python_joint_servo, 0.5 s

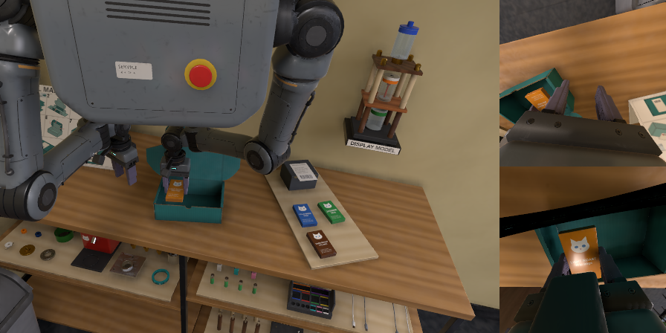R joints 10 1 -43 72 -34 -77 81, 350 21 83, 0 0 -100, -9 -100 0, 57. L joints -20 6 -10 112 -19 -86 -9, 315 178 163, 9 -1 -100, 64 76 5, 50. Torso joints 681. Base. Camera -571 -55 836, 81 -15 -57, -12 -99 10
right.servo_j([0.181, 0.010, -0.755, 1.253, -0.591, -1.339, 1.418])
right.gripper.move(0.057)
left.servo_j([-0.356, 0.098, -0.172, 1.957, -0.338, -1.498, -0.166])
left.gripper.move(0.050)
torso.move(0.681)
base.move(0.000, 0.000, 0.000)

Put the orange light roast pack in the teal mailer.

right.servo_j([0.260, -0.007, -0.879, 1.000, -0.465, -1.129, 1.383])
right.gripper.move(0.054)
left.servo_j([-0.357, 0.097, -0.170, 1.959, -0.339, -1.500, -0.167])
